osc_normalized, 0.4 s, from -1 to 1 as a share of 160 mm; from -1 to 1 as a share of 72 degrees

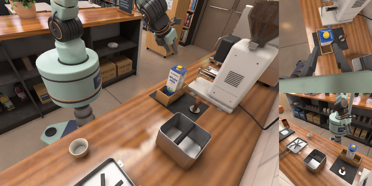R 576 -121 297, 54 25 -81, 64 -74 19, 37. Camera 409 -760 582, 4 75 -66, 100 3 8

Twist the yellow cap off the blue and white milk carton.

[0.209, 0.089, -0.188, -0.139, 0.287, 0.024, 0.07]
